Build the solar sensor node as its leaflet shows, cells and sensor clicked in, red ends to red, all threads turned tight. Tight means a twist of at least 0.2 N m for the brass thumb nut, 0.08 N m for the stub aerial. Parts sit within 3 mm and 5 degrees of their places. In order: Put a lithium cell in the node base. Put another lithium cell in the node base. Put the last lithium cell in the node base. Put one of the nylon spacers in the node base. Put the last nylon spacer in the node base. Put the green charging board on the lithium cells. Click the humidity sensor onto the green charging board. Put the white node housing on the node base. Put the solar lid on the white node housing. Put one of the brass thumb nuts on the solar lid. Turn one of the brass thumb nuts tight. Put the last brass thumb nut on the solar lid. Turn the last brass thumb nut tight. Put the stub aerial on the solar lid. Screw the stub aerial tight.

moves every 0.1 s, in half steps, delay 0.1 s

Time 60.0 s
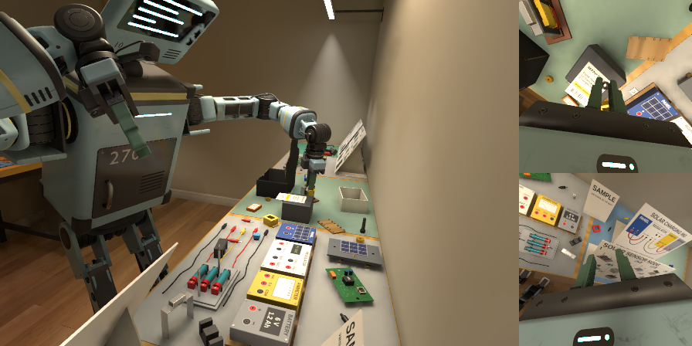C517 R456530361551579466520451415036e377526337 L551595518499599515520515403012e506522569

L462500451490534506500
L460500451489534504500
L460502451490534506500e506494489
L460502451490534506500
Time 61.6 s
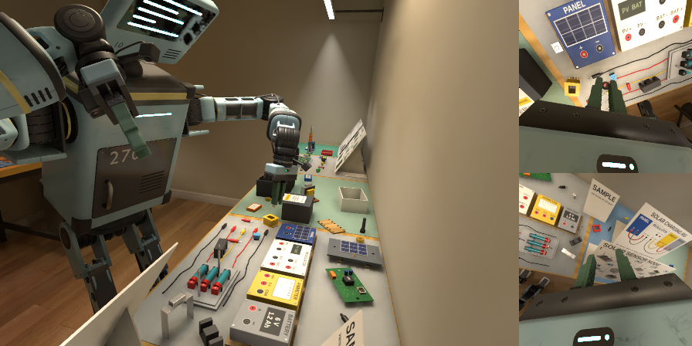C517 R456530361551579466520451415036e377526337 L517595475491599487425484436012e512523557

L460500451488534496500
L462498451486534497500
L462500451485534495500e509498469
L462500451487532494500
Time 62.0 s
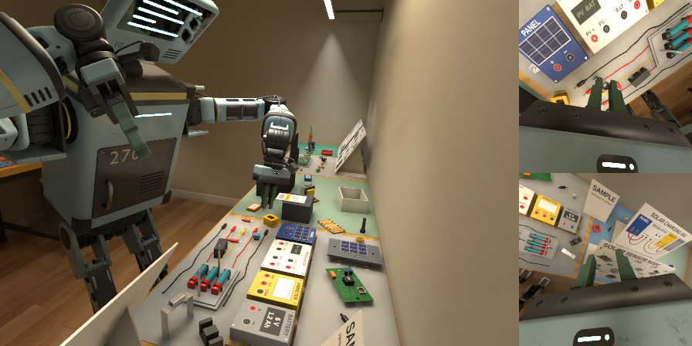C517 R456530361551579466520451415036e377526337 L508595464489597480411481459012e514524551

L462498451486532492500
L460500451484534493500
L460500453484534493500
L462500452486532492500
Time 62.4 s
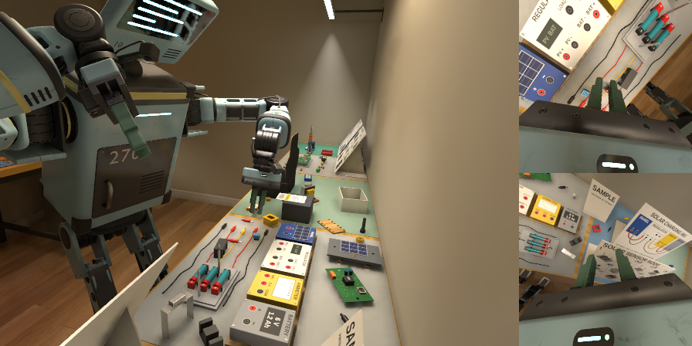C517 R456530361551579466520451415036e377526337 L500595454488595473403483485012e516524543

L462500452486532492500e507502463
L460500451484532493500e506502459
L460498451484532491500
L460498451486532491500
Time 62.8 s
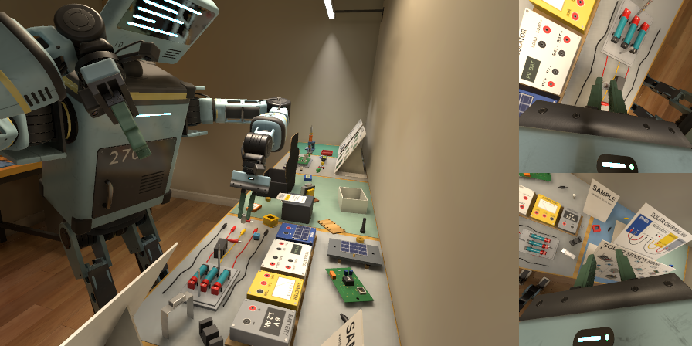C517 R456530361551579466520451415036e377526337 L491595443485593466401488511012e518525535

L462498452486532492500
L464504456487530494500
L468510461487526494500
L478520472490518495500
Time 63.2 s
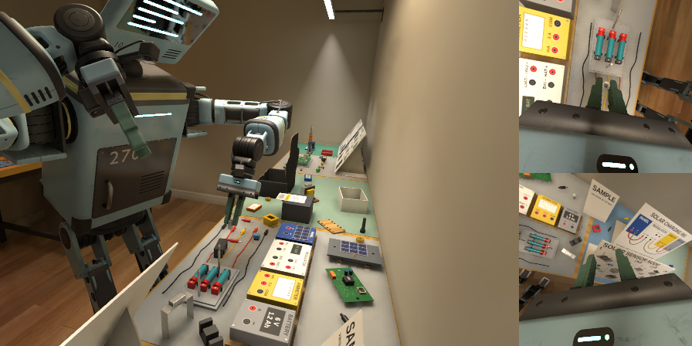C517 R456530361551579466520451415036e377526337 L483595433482590461406496535012e518527525

L489528487495510498500e498514484
L497520497e499506492
L500506500
L500502500
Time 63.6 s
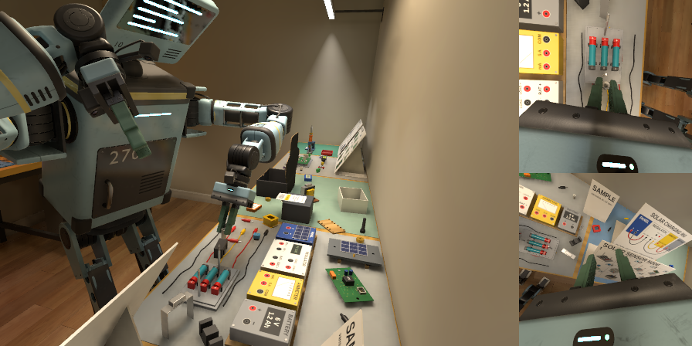C517 R456530361551579466520451415036e377526337 L479600429480589458410500543012e518530521

hold
hold
L495504491
L490506480
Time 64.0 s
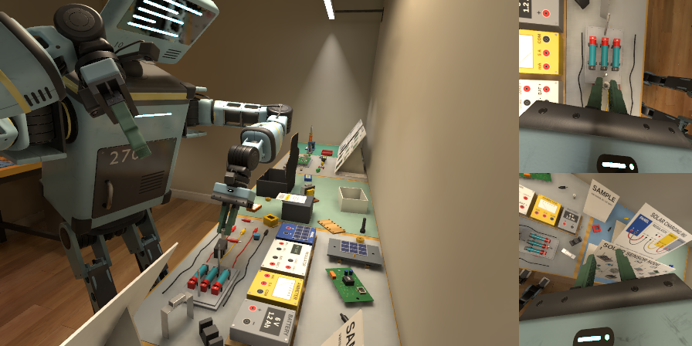C517 R456530361551579466520451415036e377526337 L479600429480589458410500543012e518530521

L489508476
L489508478
L493508488
L499508496
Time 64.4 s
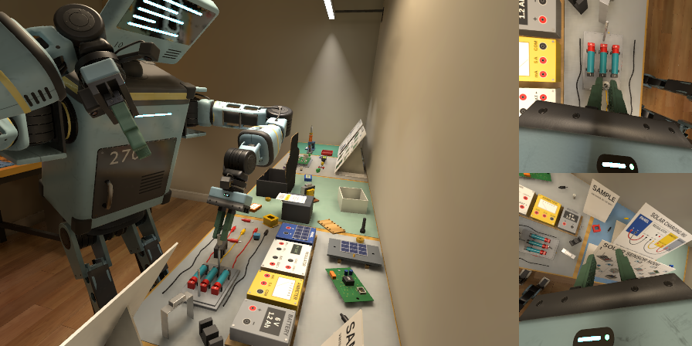C517 R456530361551579466520451415036e377526337 L477602424480589458410500543012e518532516

L500510500
L500514500
L500514500
L501510502
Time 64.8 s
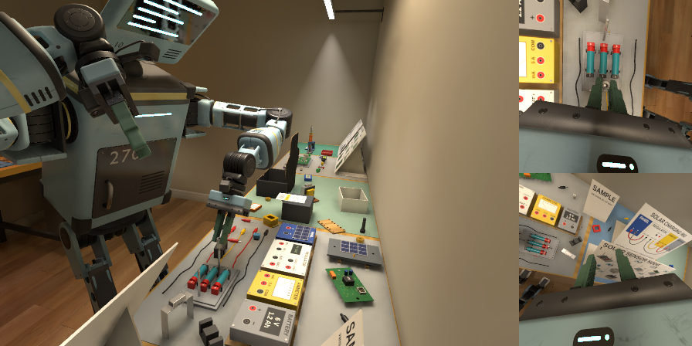C517 R456530361551579466520451415036e377526337 L477604424480589458410500543012e517533515

L501506502
L500502500
hold
hold
L500508500
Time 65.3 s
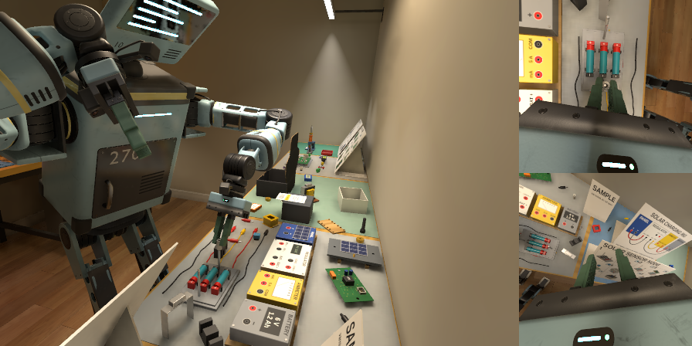C517 R456530361551579466520451415036e377526337 L477605424480589458410500543012e517534515

L500516500
L500518500
L500514500
L500508500
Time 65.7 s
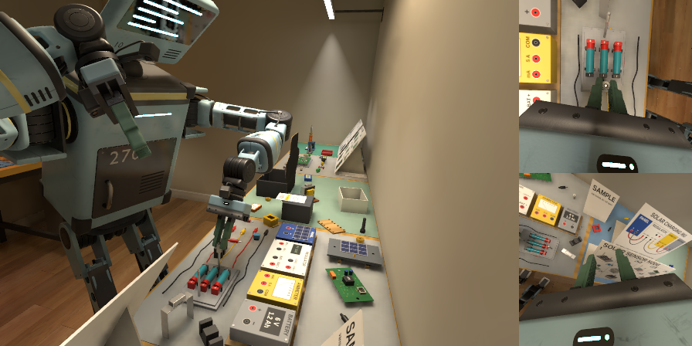C517 R456530361551579466520451415036e377526337 L477608424480589458410500543012e517536515

hold
L500500500
hold
L500504500
L500518500
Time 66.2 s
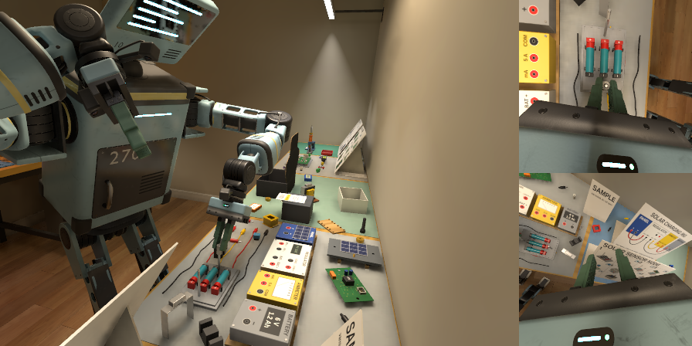C517 R456530361551579466520451415036e377526337 L477609424480589458410500543012e517536515

L500534500e498514494
L500544500e496520495
L500548500e496526495
L500542500497500499500e497524497
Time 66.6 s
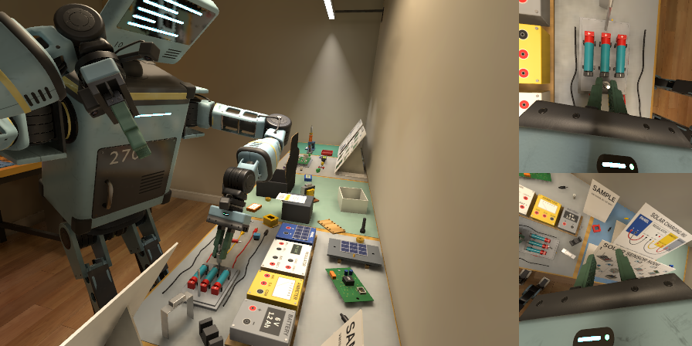C517 R456530361551579466520451415036e377526337 L477616424480589458410500543012e516540514

L501534502
L502516499500500500500
hold
hold
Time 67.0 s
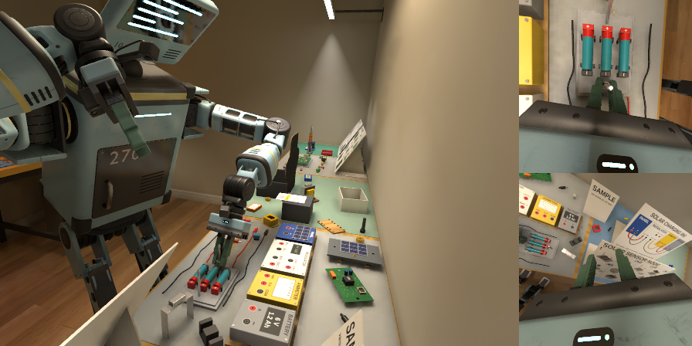C517 R456529362551579466520451415036e377526337 L477621424480588457410501543012e516543514

hold
L501506502
L501504502502500499510
L501502502502500499506
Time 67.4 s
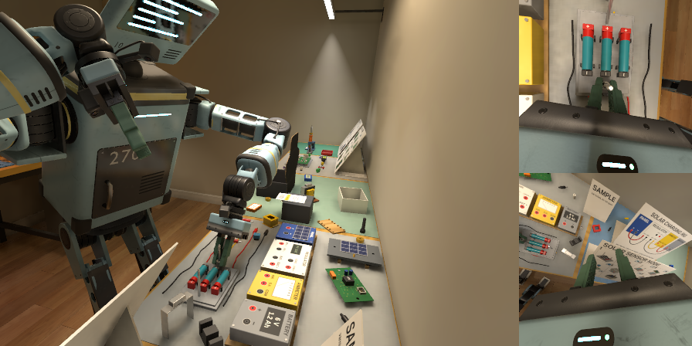C517 R456530361551579466520451415036e378527337 L477621424480588458410501543021e516543514

hold
hold
hold
hold
hold
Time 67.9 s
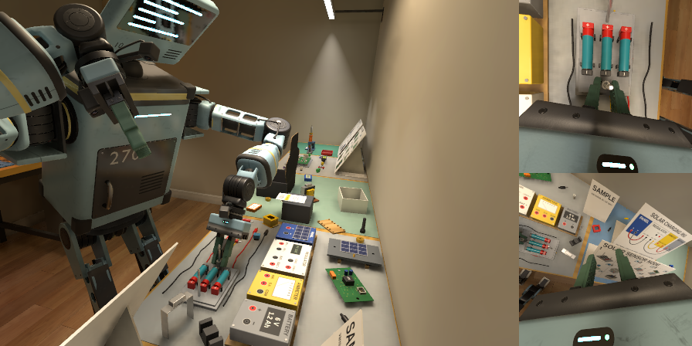C517 R456530361551579466520451415036e378526337 L477621424480589458410501543018e516543513

hold
L500482500
L500464500
L500452500
L503448501500500500509
L508434503500498500500
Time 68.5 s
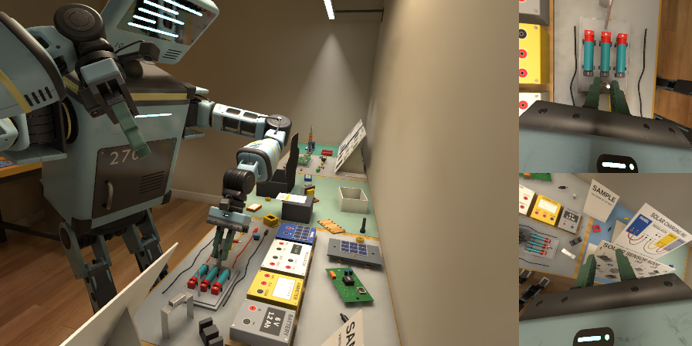C517 R456530361551579466520451415036e378526337 L477615424480588458410501543018e517539514

L515426505499494498500e505452518
L532438494496484491500e504456511
L552460480494474485500e503472501
L561476474494470485500
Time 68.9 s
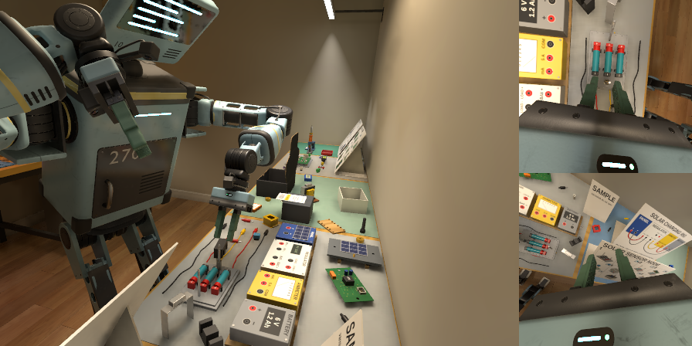C517 R456529361552579466520451415036e377526337 L481600424486588455408504538027e518530517

L564472471494468483500
L560476472495468481500
L561476474495470481500
L561476474494470483500
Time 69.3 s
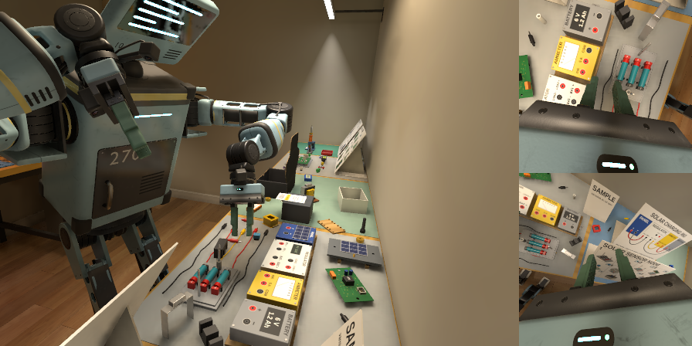C517 R456530361551579466520451415036e378526337 L494595419508587451403517515027e518528515

L561476474494468483500e496490478
L558478478494470483500e494488474
L550478481494474485500
L537486486496480489500
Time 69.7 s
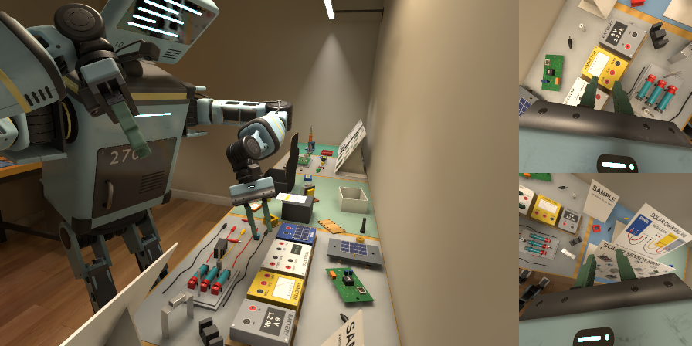C517 R456529361551579466520451415036e377526337 L507589413530582451405530492027e517526511

L526488490497488493500
L513494495499494496500
hold
hold
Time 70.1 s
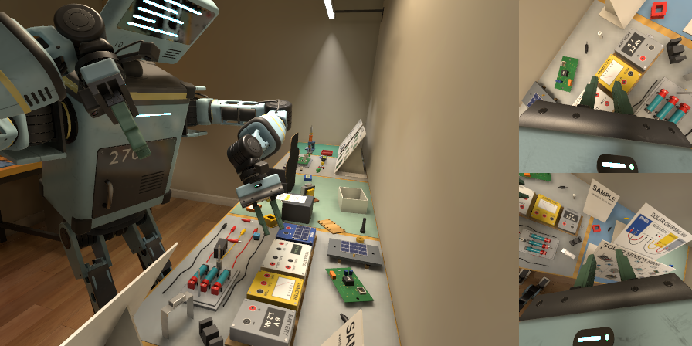C517 R456530361551579466520451415036e377526337 L513587411540579453408535481027e516526508

hold
B504501500
B516504499
B531508498
B543512497
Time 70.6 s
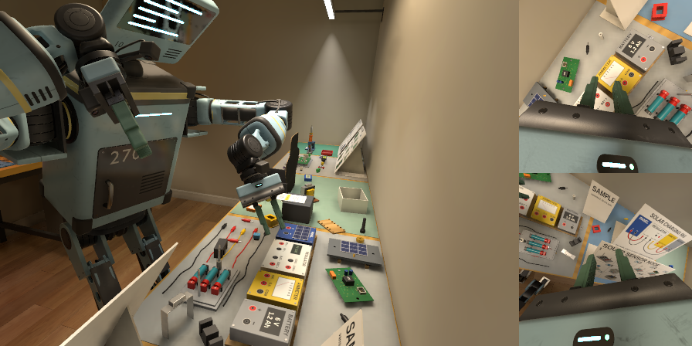C517 R457529361552579466519451415036e380526336 L514586410540578453408535481027e519526507

B548513496
B543511496
B531508498
B514503499
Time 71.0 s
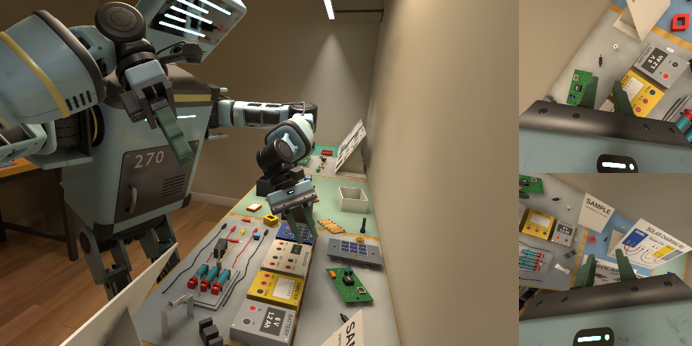C517 R477530353551579466519451415036e397526330 L535587402539579452408535482027e538526499

hold
hold
hold
hold
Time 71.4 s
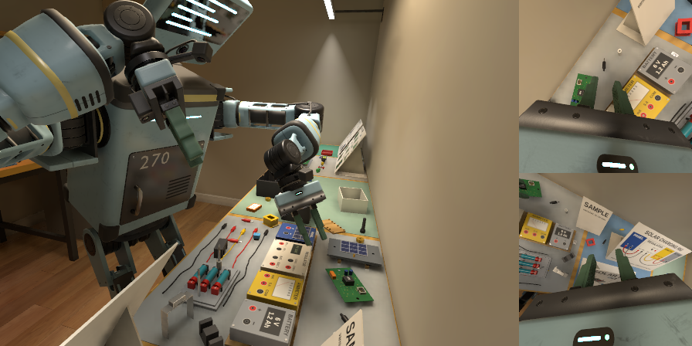C517 R478529352551579466518451415036e400526329 L536587401539579452408535482027e541526498

hold
hold
hold
hold
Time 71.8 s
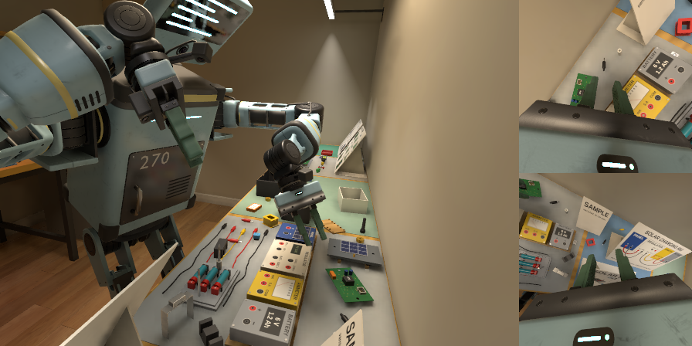C517 R479530352551579466519451415036e400526329 L537587401539579452408535482027e541526498

hold
L503510486500494504500
L508520471497488510500
L510530455498482516500
